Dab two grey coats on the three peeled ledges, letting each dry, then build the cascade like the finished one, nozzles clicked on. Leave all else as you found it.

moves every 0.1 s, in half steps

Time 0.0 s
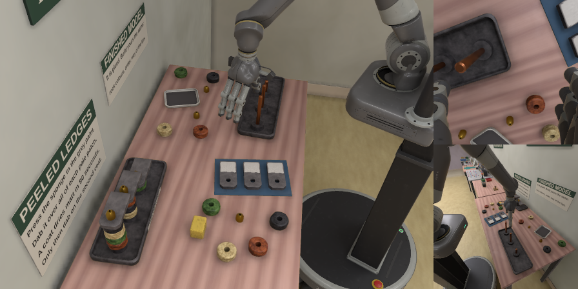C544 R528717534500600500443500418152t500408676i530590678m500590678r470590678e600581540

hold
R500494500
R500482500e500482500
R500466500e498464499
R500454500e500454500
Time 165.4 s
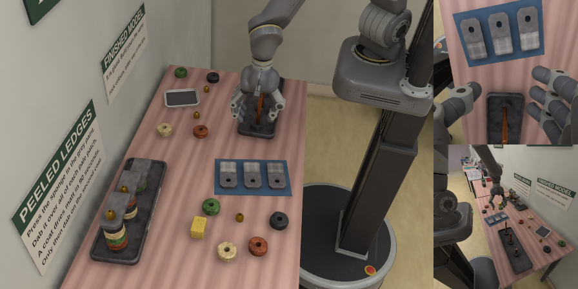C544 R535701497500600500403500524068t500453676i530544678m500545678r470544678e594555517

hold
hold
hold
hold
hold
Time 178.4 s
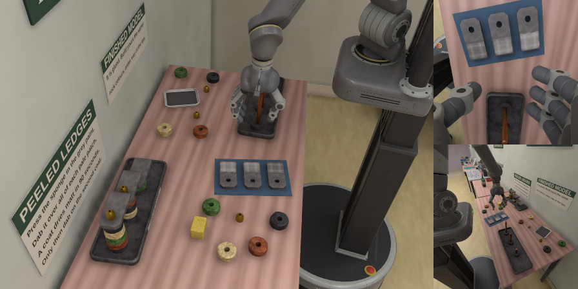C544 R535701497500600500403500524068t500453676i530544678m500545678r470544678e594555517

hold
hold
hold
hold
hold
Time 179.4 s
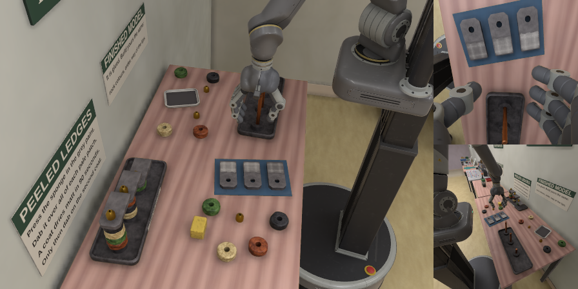C544 R535701497500600500403500524068t500453676i530544678m500545678r470544678e594555517

hold
hold
hold
hold
hold
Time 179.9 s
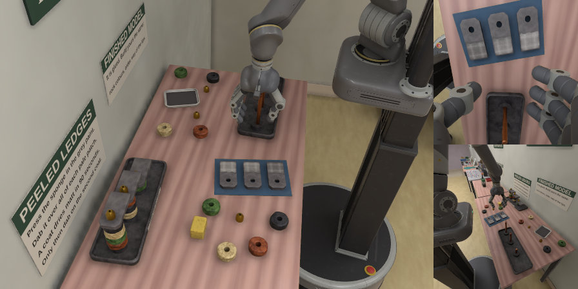C544 R535701497500600500403500524068t500453676i530544678m500545678r470544678e594555517

hold
hold
hold
hold
hold
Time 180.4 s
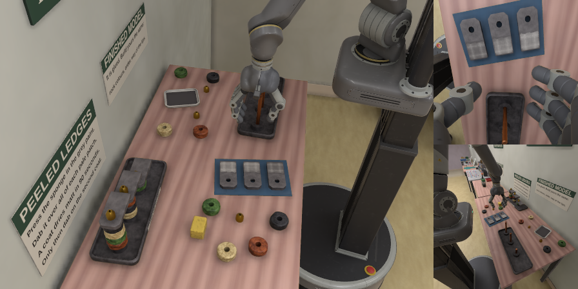C544 R535701497500600500403500524068t500453676i530544678m500545678r470544678e594555517

hold
hold
hold
hold
hold
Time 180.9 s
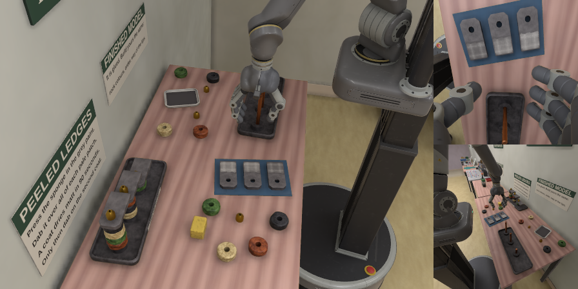C544 R535701497500600500403500524068t500453676i530544678m500545678r470544678e594555517

hold
hold
hold
hold
hold
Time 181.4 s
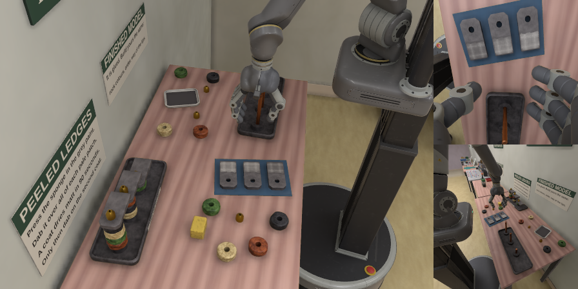C544 R535701497500600500403500524068t500453676i530544678m500545678r470544678e594555517

hold
hold
hold
hold
hold
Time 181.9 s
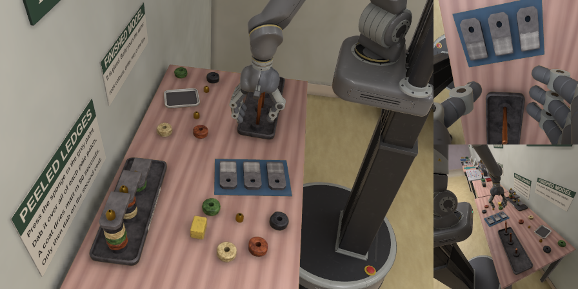C544 R535701497500600500403500524068t500453676i530544678m500545678r470544678e594555517

hold
hold
hold
hold
hold
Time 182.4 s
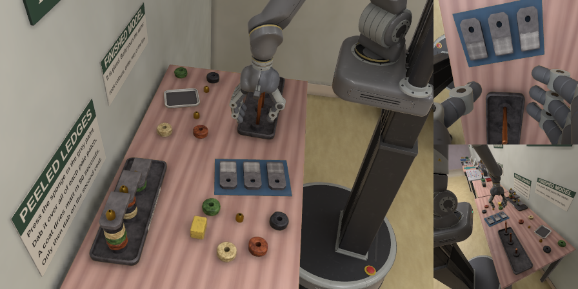C544 R535701497500600500403500524068t500453676i530544678m500545678r470544678e594555517

hold
hold
hold
hold
hold
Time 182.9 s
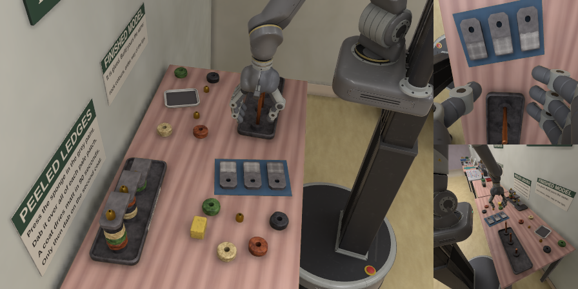C544 R535701497500600500403500524068t500453676i530544678m500545678r470544678e594555517

hold
hold
hold
hold
hold
